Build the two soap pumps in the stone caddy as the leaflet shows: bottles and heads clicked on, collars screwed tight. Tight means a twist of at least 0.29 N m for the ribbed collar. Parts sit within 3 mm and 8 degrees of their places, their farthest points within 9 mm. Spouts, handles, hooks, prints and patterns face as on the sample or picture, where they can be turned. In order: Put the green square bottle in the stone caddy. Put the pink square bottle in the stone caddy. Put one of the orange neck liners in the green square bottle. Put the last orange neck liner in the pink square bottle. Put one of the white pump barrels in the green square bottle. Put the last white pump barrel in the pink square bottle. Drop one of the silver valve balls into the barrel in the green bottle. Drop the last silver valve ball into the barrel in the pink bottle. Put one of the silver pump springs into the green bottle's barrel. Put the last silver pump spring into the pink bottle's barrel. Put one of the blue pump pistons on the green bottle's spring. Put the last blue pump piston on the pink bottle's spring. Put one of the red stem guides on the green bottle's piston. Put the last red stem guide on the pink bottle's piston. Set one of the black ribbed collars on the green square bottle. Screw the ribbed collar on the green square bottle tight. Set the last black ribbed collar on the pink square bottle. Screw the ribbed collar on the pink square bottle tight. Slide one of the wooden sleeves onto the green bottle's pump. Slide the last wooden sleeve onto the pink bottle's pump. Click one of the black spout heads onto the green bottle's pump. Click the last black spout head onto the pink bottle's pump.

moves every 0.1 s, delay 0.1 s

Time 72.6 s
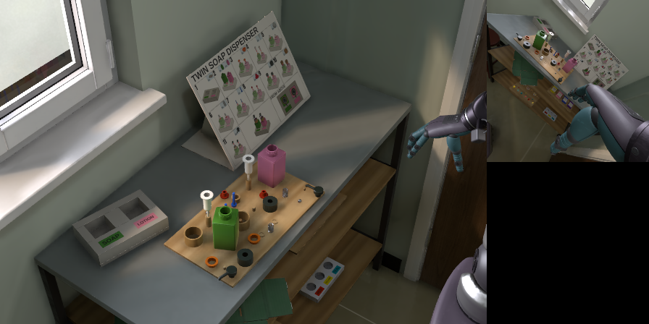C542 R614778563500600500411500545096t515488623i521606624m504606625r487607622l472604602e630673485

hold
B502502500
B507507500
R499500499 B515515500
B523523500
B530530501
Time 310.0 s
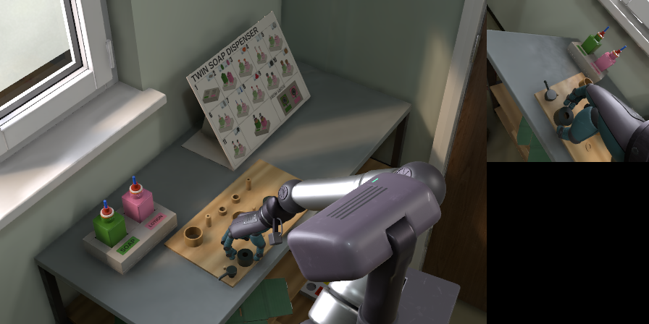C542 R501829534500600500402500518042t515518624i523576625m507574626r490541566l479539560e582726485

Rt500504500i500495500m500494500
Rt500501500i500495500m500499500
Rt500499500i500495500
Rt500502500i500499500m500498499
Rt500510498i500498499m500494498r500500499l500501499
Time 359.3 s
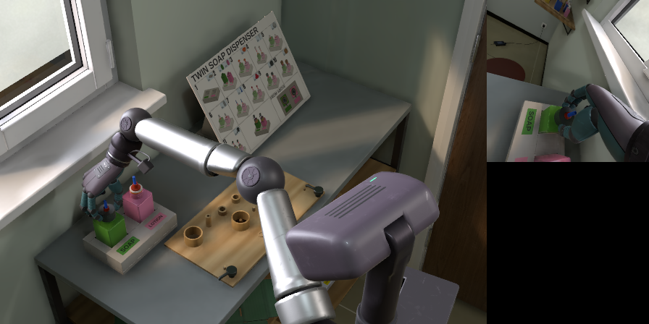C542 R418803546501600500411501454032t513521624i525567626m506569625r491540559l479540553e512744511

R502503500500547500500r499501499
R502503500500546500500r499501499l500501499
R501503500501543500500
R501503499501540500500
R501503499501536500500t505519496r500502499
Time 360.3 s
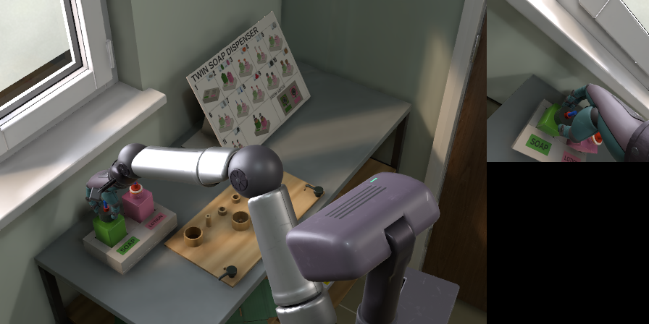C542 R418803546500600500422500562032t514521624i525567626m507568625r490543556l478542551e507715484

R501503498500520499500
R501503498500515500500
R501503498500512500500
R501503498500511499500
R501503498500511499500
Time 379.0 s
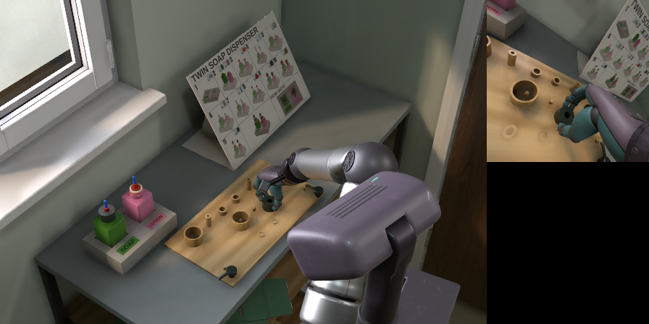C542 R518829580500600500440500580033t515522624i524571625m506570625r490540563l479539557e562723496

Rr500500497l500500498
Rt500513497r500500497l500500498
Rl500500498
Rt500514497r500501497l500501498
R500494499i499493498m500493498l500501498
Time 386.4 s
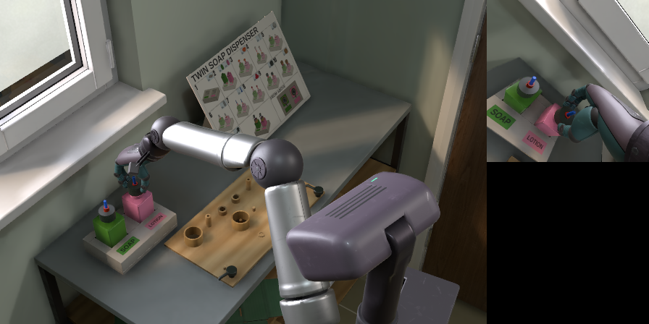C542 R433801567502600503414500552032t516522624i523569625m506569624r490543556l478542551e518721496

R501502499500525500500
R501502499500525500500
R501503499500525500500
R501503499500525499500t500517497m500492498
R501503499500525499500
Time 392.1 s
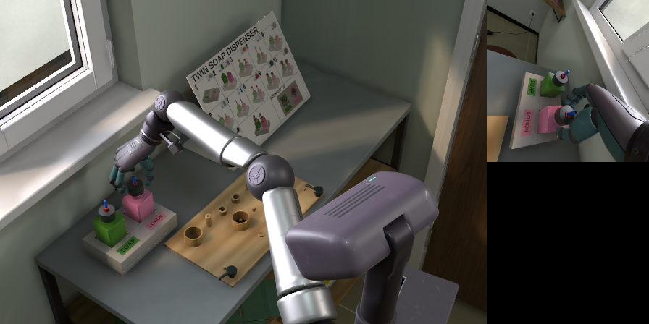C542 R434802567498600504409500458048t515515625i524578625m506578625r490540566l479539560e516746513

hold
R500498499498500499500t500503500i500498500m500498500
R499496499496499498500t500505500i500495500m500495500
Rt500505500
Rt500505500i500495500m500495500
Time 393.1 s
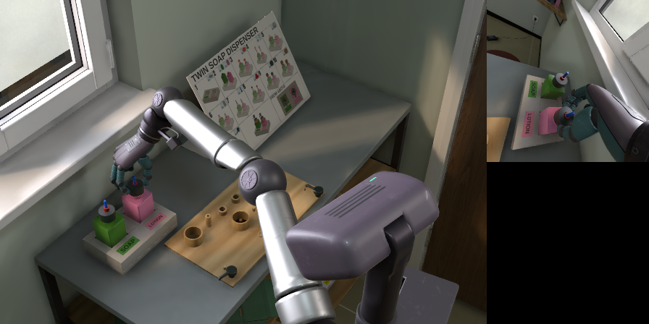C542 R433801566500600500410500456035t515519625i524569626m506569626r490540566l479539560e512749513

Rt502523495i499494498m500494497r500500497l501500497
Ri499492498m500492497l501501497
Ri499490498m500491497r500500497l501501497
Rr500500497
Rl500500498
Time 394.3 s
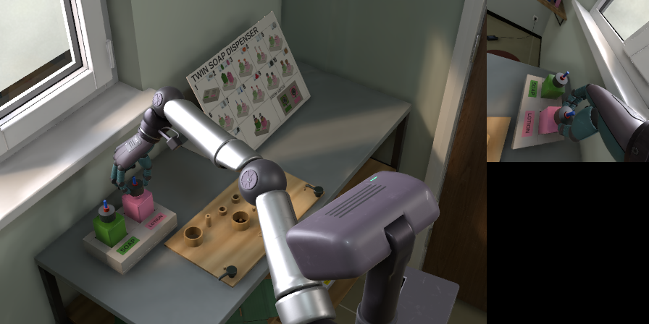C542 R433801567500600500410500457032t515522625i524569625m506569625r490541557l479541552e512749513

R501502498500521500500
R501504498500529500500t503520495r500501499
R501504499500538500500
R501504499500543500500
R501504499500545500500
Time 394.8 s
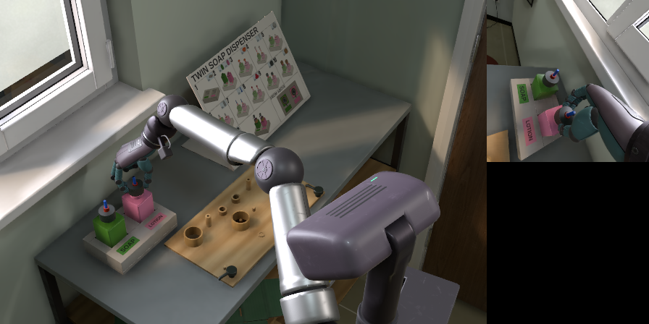C542 R433801567500600500400500492032t514522624i524569625m506569625r490542556l478542551e520738510

R500503499500544500500
R500503498500542500500
R500503498500539500500
R500503498501535500500
R500503498501533500500
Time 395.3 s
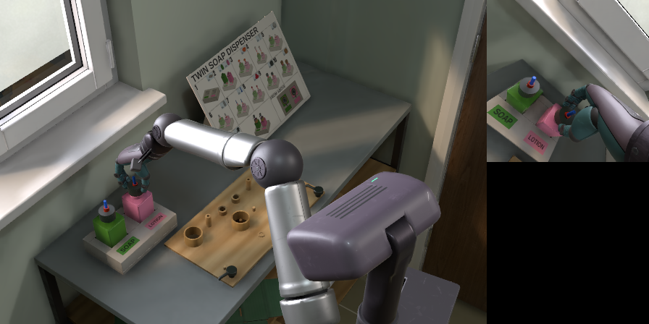C542 R433801567500600499414501551032t514522624i524569625m506569625r490542556l478542551e518722497

R500503498500531500500t505521495r500501500
R500503499500531500500
R500503499500530500500
R500503498500530500500e464498472
R500503498500531500500
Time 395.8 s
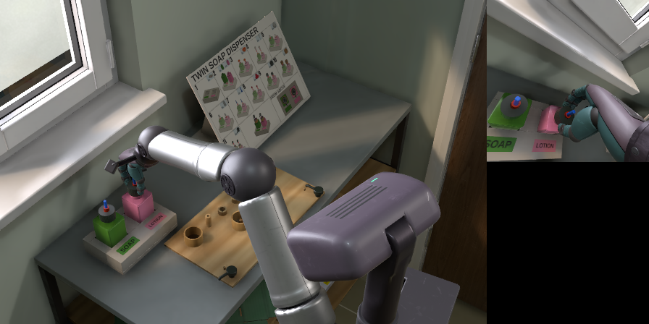C542 R433801567500600500445500583032t514522625i524569625m506569625r490543556l478542551e504716484

R500503498500533499500
R499503498500536499500
R499503498500538499500
R500504498501540500500
R500504498501540500500
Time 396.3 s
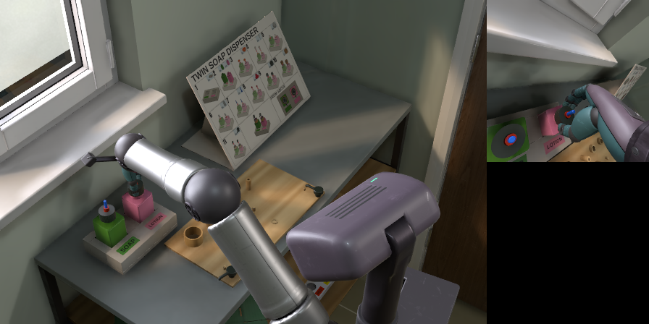C542 R433801567500600499492501600032t514523624i524569625m506569625r490543556l478542551e489718473

R500504498501535500500
R500504498500527499500
R500504498500516499500
hold
hold
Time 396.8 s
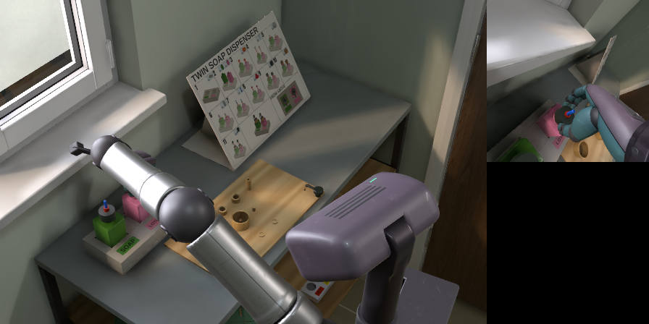C542 R433801567500600500532500595032t515523624i524570625m506570625r490543556l478542551e477727469

hold
hold
R501499500500500500500
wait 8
Rt502510498i499495499m500495499
Rt500499500i500500501m500499500
R501499500t500498500i500502500m500502500
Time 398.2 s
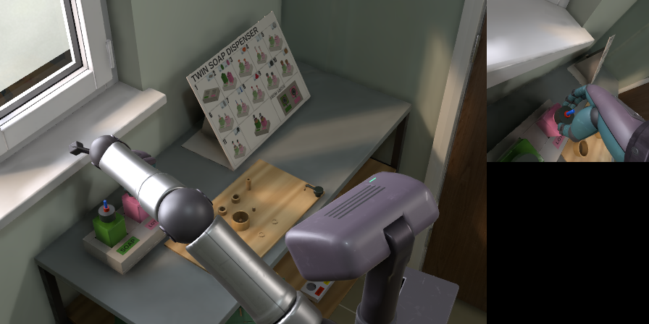C542 R434801567500600501533499594033t515522624i524571626m506570625r490543556l478542551e477727469

Rt500496500i500504500m500504500
Rt500493500i500508499m500508500r500499502l500499501
Rt500493500m500507500r500500504l501498505
Rt500496500i500504500r500498506l500499504
Rt500499500m500501500r500499503l501498504
R501501499499495500500r500500502l500499504
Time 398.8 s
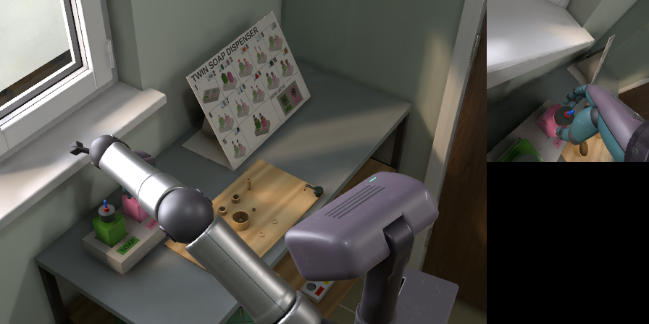C542 R433801567500600501533499594049t515514625i524579625m506579625r490542560l479540554e477727469

R500503498499486500500r500500502l500499504
R499502499499472501500
R499500499500457501500r500500502
R500497500500448501500r500500502l501500501
R501496500500444500500
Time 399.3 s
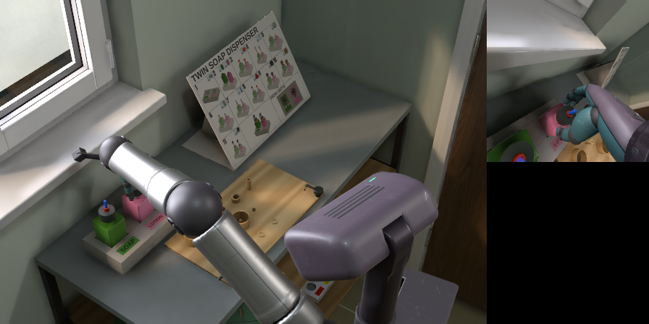C542 R433802566500600499506501600049t515515625i524579625m506579625r490541564l478539559e483722470

R501496501500446501500r500499501
R501496501501448501500r500499501
R502497500501449501500
R502496500501449501500
R502497500500445502500
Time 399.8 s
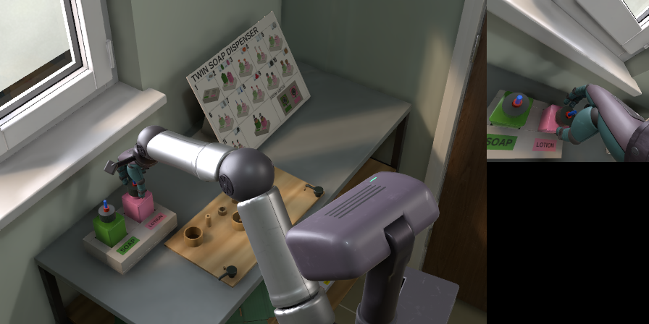C542 R433802566502600499434502575049t515515625i524579625m506579625r490541566l479539560e506716486

R502498500499440502500
R502498499499436502500
R502498499499435502500
R502499498499443502500
R501499499499456501500
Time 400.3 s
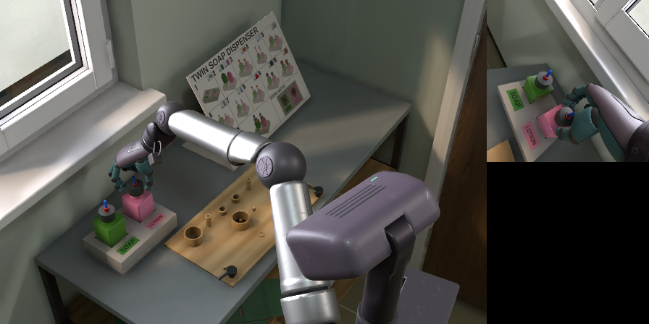C542 R433801566501600501400501498049t515515625i524579625m506579625r490540566l479539560e520734507

R501499498499471501500
R501499498
hold
hold
hold
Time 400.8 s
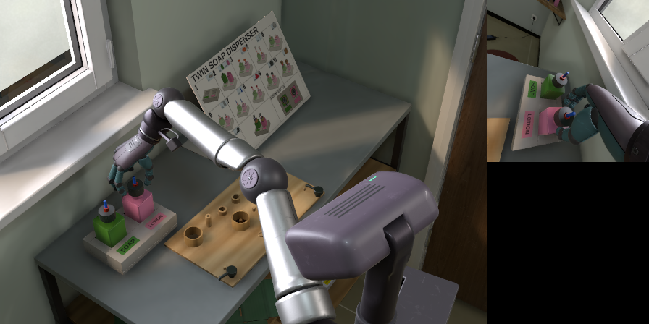C542 R433801566500600500410500457049t515515625i524579625m506579625r490540566l479539560e512748513

hold
hold
Rt500505500i499495500m500495500
R500499500
Rt500505500i500495500m500495500
Rt500505500i500495500m500495500
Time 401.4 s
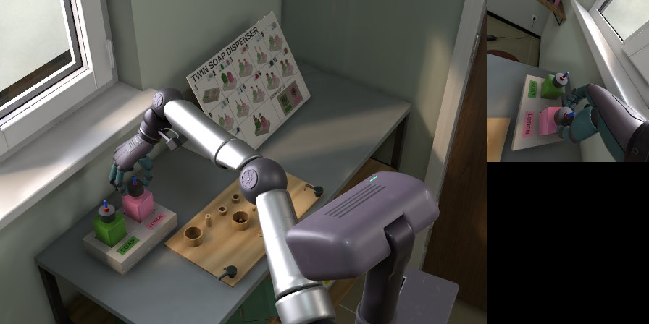C542 R433801566500600500410500457041t515518625i523575626m506574625r490540566l479539560e512748513

Rt500501500i500495500m500495500
Rt500499500i500494500m500495500
Ri500494500m500495500
Rt500502500i500499500m500499500
Rt500511498i500497499m500498499r500500499l500500499
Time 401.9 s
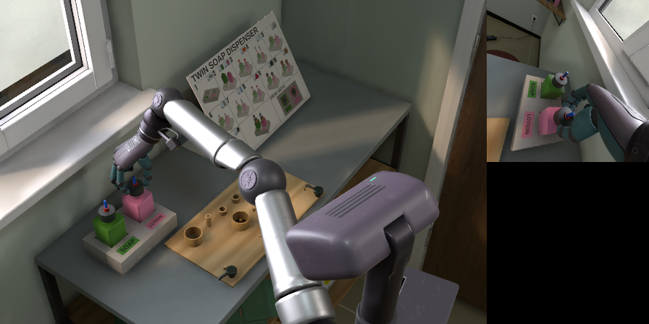C542 R433801566500600500410500457035t515518625i524568626m506568626r490540566l479539560e511749513

Rt501518496i499495498m500495497r500500497l500500497
R501500498500504499500t501521495i499491497m500492496l501500497
R501501498500510499500m500491497r500500497
R501502498500520500500t502519496i499490498r500500497l501501497
R502503499500529500500
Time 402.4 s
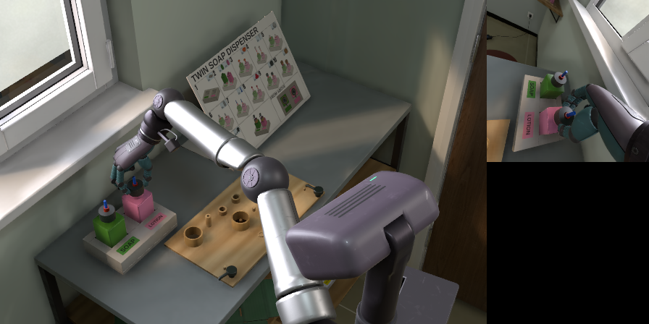C542 R433802567501600500407500463032t514521624i524568625m506568625r490540562l479539557e513747513

R502504499500537500500m500491497r500500497
R501504499500542500500t503519496r500500497l500500498
R501503499500545500500
R501503499501544500500
R501503499501542500500t504519496r499501498l500501498
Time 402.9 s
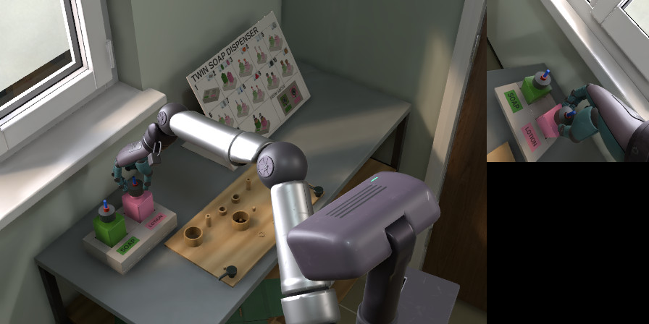C542 R433802567500600499402500519032t514521624i524568625m506568625r491540558l479540553e521731505

R501503499500538500500
R501503498500535500500
R501503498500533499500
R500503498500531499500r500502499l500501499
R500503498500530499500
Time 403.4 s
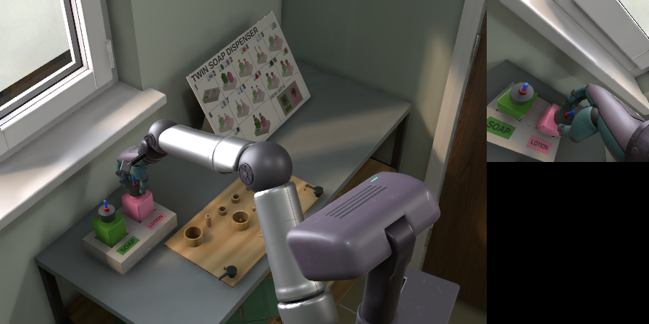C542 R433802567500600500425500566032t515521624i524568625m506568625r490541557l479541551e512718491

R500503498500530500500
R500503498500530500500
R500503498500531499500
R500503498500533499500e462507474
R500503498500535499500
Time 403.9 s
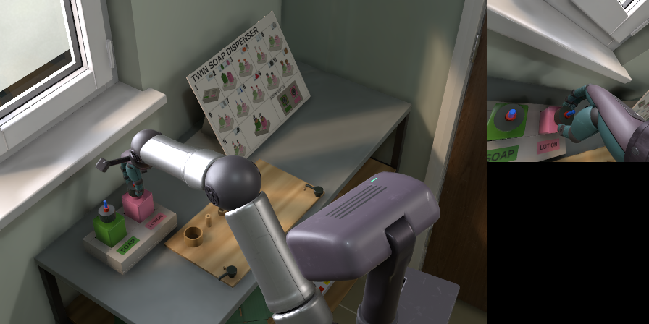C542 R433802567500600499461500592032t515521624i524568625m506568625r490543556l478542550e498716479

R500503497500538499500t504520496
R500504497500540499500
R500504497500540499500
R499504497500534499500i498490497
R499504498500526499500
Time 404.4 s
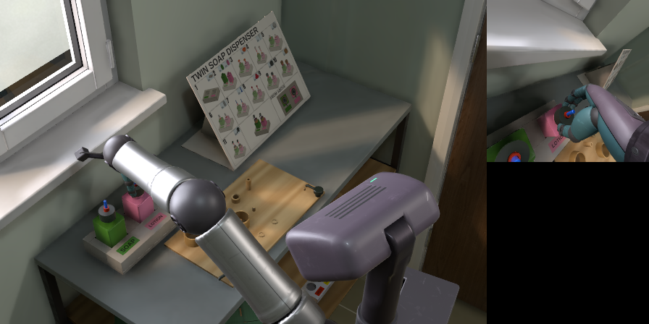C542 R434802567499600500515501599032t516522624i525568625m506568625r490543556l478542550e482722470

R499504498500516499500
hold
hold
hold
hold
R501499500500500500500
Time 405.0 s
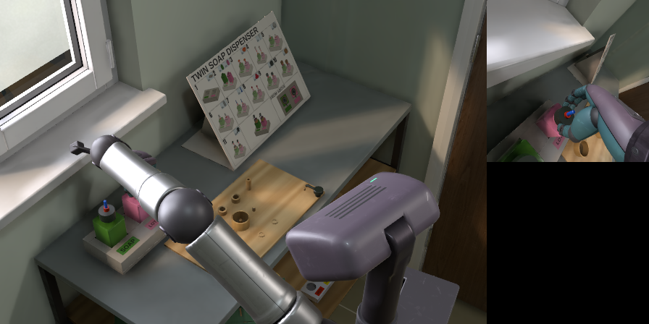C542 R434802567500600500533500594032t515522624i524568625m506568625r490543556l478542550e477727470

hold
hold
hold
R501499500
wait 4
Rt502510498i499495499m500496499
Rt499500500i500499500m500499500
Rt500498500i500502500m500502500
Rt500496500i500504500m500504500
Rt500493500i500509500m500510500r500499502l500499501
Ri500508500r500497503l500499503
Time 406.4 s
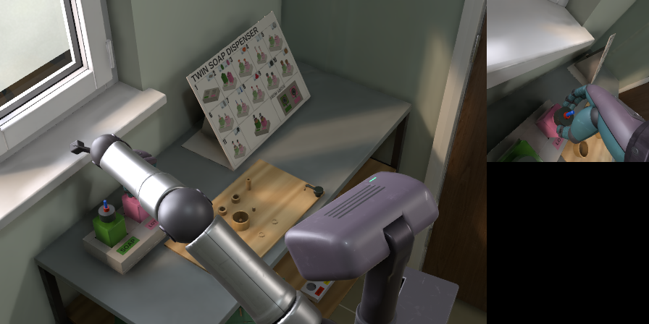C542 R434802567500600500533500594039t516518625i524571625m506571625r490543556l478542550e477727470

Rt500498500r500498506l501498506
Rr500499504l501499504
R500501498500495500500t500502500
R499503497500486500500r500501504l500500502
R499502497499472500500
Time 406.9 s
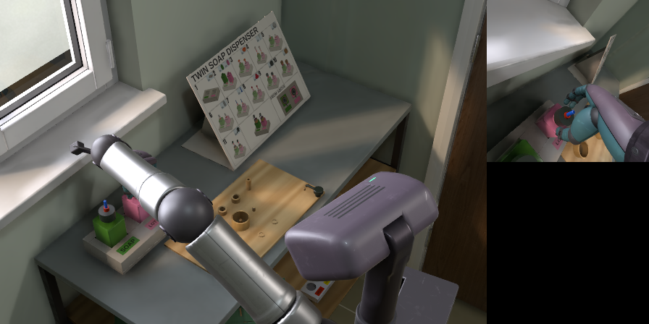C542 R434802567500600500531500595049t516515625i524578625m506579625r490541561l479540556e477727469

R499500499499457500500
R500497500499447501500r500500502l500500502
R501496501500444501500r500499501
R501496501501446501500
R501496500501448501500l501500501
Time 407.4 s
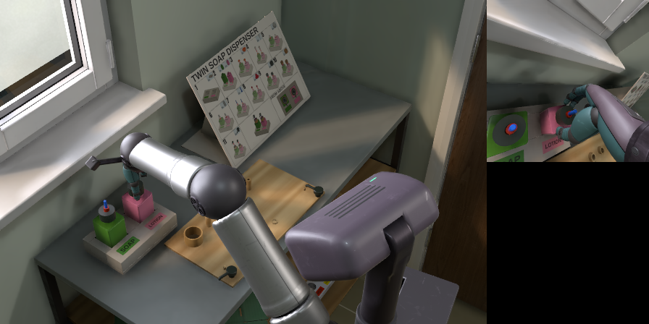C542 R433802567501600498466502594049t516515625i524578625m506579625r490541566l478540559e491718475

R501497500501449501500
R501496500500449502500
R502497500500446502500
R502498500499440502500
R502498500499436502500
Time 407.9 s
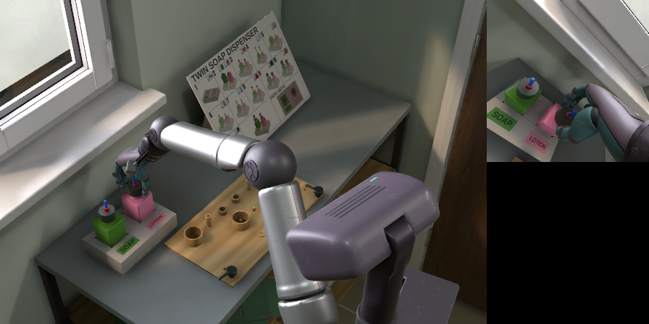C542 R433802566502600500410502544049t516515625i524578625m506579625r490540566l479539559e515720494

R502498499499435502500
R502499499499443502500
R501499499499456501500
R501499499499471500500
R500499498
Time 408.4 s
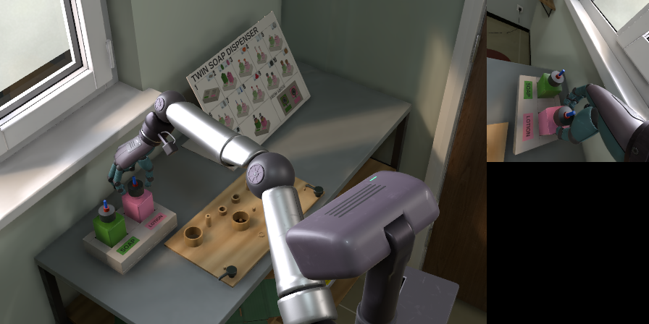C542 R433801567500600501406500465049t516515625i524578625m506579625r490540566l479540559e515743512

R501500498500494500500
hold
hold
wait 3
Rt499506500i499495500m500495500
R501498499
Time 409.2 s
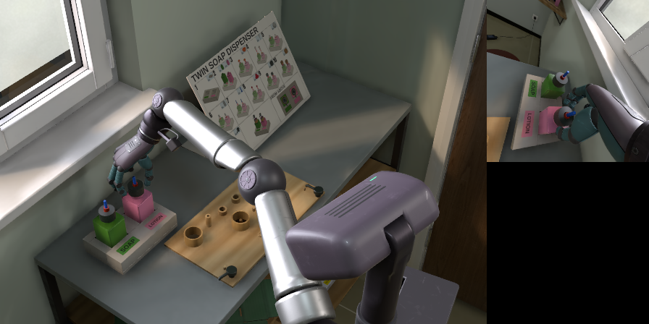C542 R433802567500600500410500457049t516515625i524578625m506579625r490540566l479540559e511749513

Ri500495500m500495500
Rt500505500i500495500m500495500
Rt500500499i500496500m500495500
Ri500495500m500495500
Ri500501500m500495500
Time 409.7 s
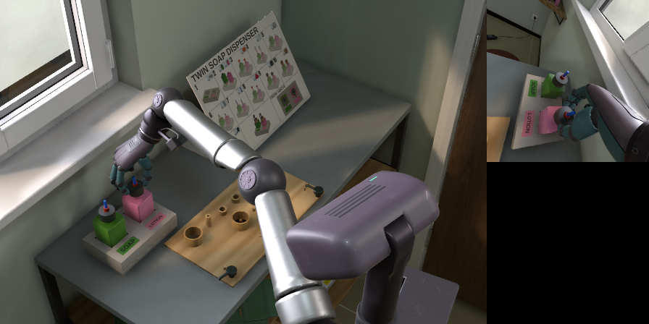C542 R433801567500600500410500457036t515520625i524571625m506571625r490540566l479540559e511748513

Rt500504500i500499500m500499500
R501500498500503500500t501512498i499496499m500497498r500500498l500500499
R502501498500507500500t502519496i499492498m500494497r500500497l500500497
R502502498500515500500t501514498i499494499m500495498
R502503499500524500500t502513498m500494499r500500497
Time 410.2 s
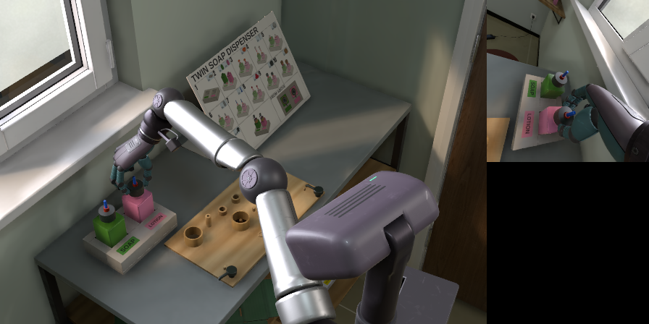C542 R433802567500600500408500460033t514521624i523570625m506569625r490540564l479540558e513747513

R501504499500534500500t503515497i499493498m500493498r500500497l501501498
R501504499500541500500t503517496i499492498m500492497l501501498
R501504499500544500500t503518496i499491498m499491497r500500497l500501498
R501503499500544500500l500500498
R501503499500543500500r500501497l500500498
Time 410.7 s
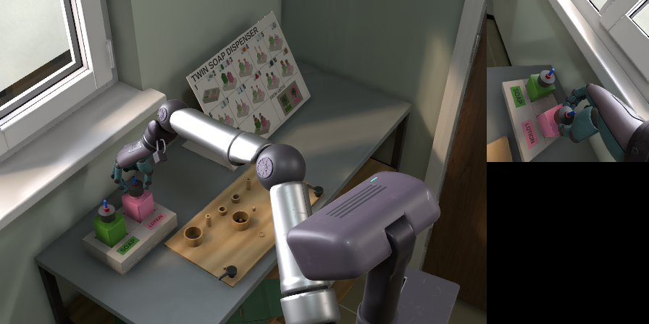C542 R433802567501600500400501506032t514522624i524569625m506569624r490540560l479541555e520732506

R501503499500540500500t503518496l500500498
R501503499500537500500
R501503499500534500500r499501498l500501498
R500503498500532500500
R500503498500531500500
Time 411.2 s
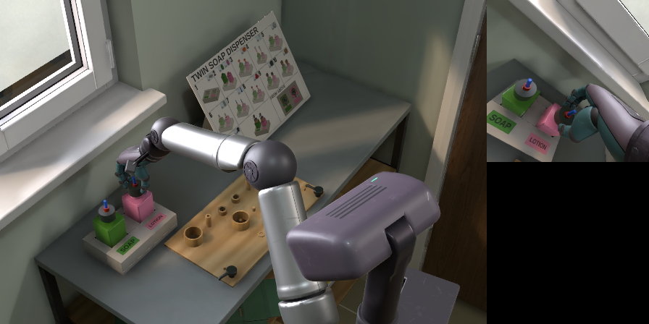C542 R433802567500600499420500559032t514522624i524569625m506569624r490541557l478541552e513719492

R500503498500530500500r500502499
R500503498500530499500
R500503498500531499500
R500503498500532499500
R500503498500534500500e462509475
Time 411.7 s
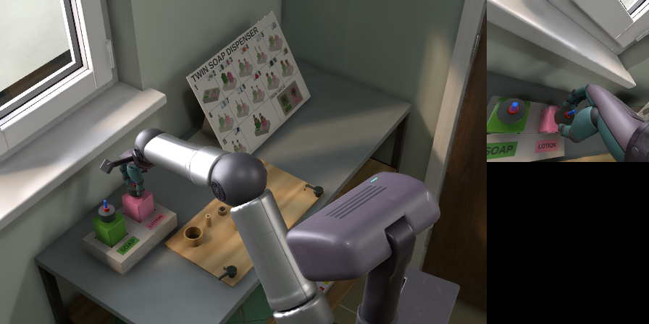C542 R433802567500600499453501588032t514522624i524569625m506569624r490543556l478542551e499716479

R500503498500536500500
R500503498500539499500
R500503498500541499500
R500504498501537499500
R500504498501530499500
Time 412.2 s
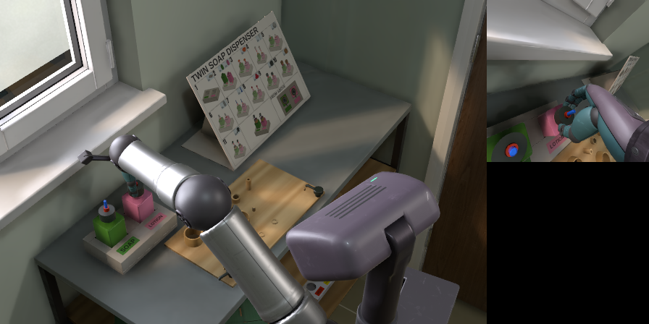C542 R434802567499600499504501600032t514522624i524569625m506569624r490543555l478542551e483721470

R500504498500521499500
hold
hold
hold
hold
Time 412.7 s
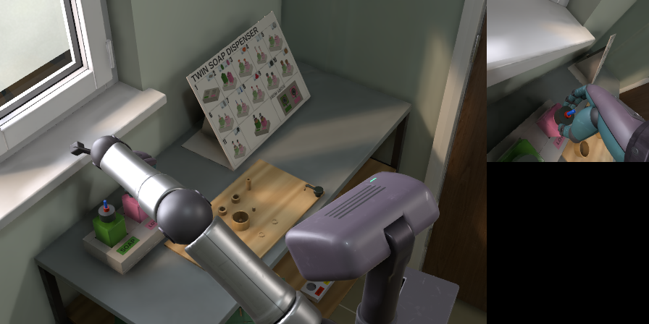C542 R434802567500600500533500594032t514522624i524569625m506569625r490543555l478542551e476727469

R501499500500500500500
hold
hold
hold
R501499500
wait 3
Rt503518496m500493498
Rt502509498i499496499m500496499
Rt500499500i500501500m500501500
Rt500498500i500502500m500502500
Rt500496500i500504500m500504500
Rt500494500i500508500m500508500r500498502l500499502
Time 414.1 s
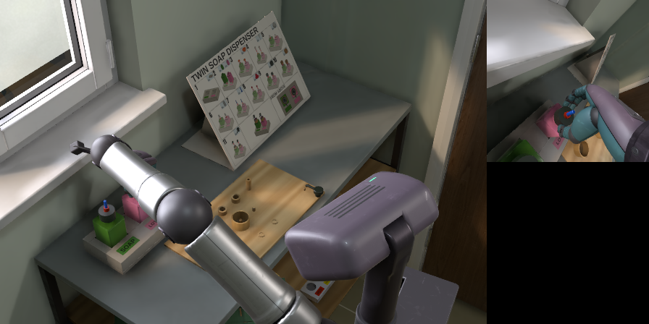C542 R434802567500600500533500594036t514519624i524571625m506570625r490543555l478542551e476727469

Rt501494500r500499504l500499503
Rt501497500i500504500r500498507l501497504
Rm501502500l501499505
R500501499500494500500t500501500r500499503
R499503498500485500500r500500502l500500503
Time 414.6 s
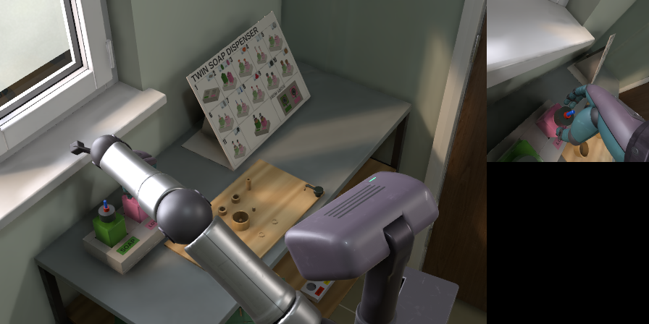C542 R434802567500600500533500594049t515514624i524578625m506578625r490541562l479539556e476727469

R499502498499471500500r500500502
R500499498499456500500r500500502l500500502
R501497500500447500500r500500502
R502496500500444501500
R501496500501446501500r500499501
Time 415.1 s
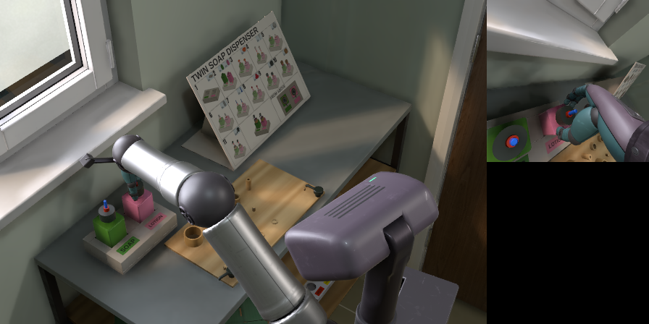C542 R433803567501600499481501598048t515515624i524578625m507578625r490541565l478539559e486719472

R501496501501449501500
R501496500501450501500
R501497501500449501500
R502497500499445502500
R502498500499439502500
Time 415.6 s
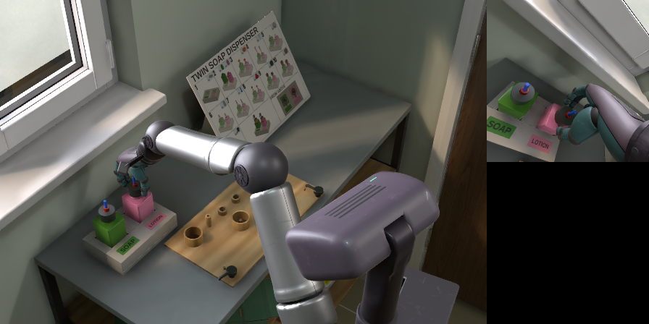C542 R433802567502600500418502558048t515515624i524578625m507578625r490540566l478539559e510718490

R502498499499436502500
R502498499499435502500
R501499499499443502500
R501500499499456501500
R501500498499473501500
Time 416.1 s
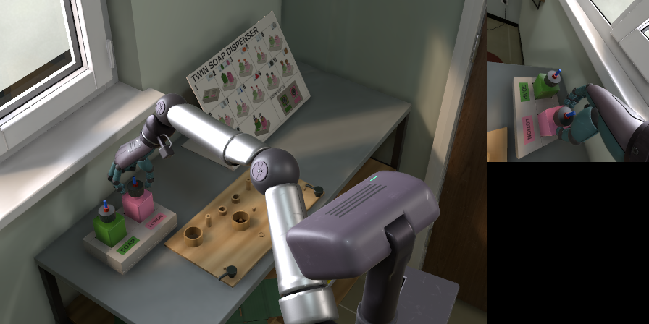C542 R433802567500600501404501473048t515515624i524578625m507578625r490540566l478539559e517739510

R501499497499487500500
R501499498
hold
hold
hold
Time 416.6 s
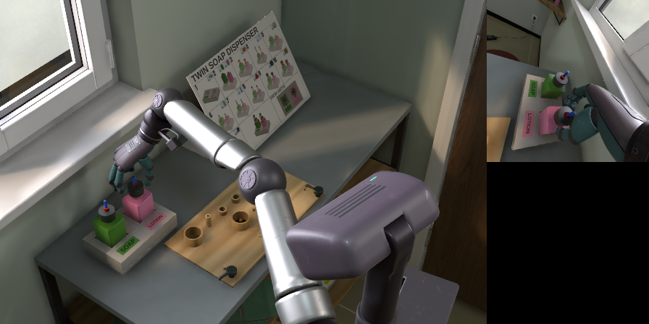C542 R433802567500600500410500457048t515515624i524578625m507578625r490540566l478539559e511748513

Rt500505500i500495500m500495500
R501499499
Ri500495500
R501499499500499500500t500504500i500495500m500496500
Rt500504500i500496500m500496500
Ri500495500m500496500
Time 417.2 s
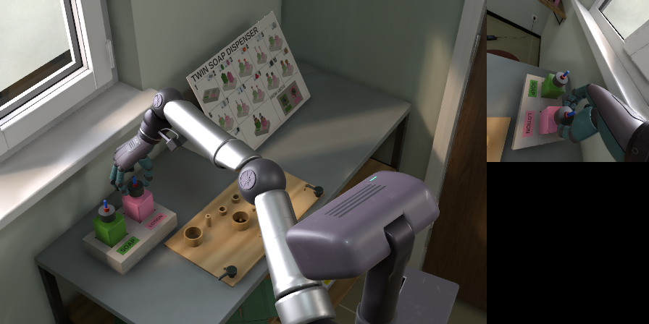C542 R433802567500600500410500457038t515520624i524572625m507573625r490540566l478539559e511748513

Rt500499500i500501500m500496500
Rt500503500i500499500m500499500
R501500498500503500500t500511498i499496499m500497499r500501498l501500499
R501501498500507500500t501518496i499492498m500494498r500500497l501500497
R501502499500515500500t501514497i499494498m500495498
R501503499500525500500t502514497i500493499m499494498r500500497
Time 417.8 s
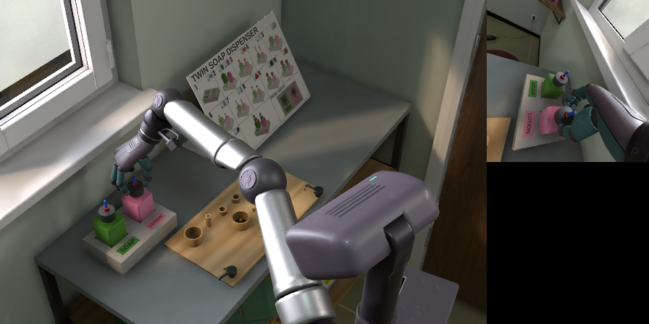C542 R433802567501600500409500459033t514522624i523570625m507570625r490540564l479539558e512747513

R501503499500534500500t503515497i499493499m499493498r500500497l500500498
R502504499501541500500t503517497i499492499l500500498
R501504499501544500500t503519496i499491498m500492498r500500497l500501498
R501503500500545500500m500492498l501501498
R501503499500543500500r500501497l500501498
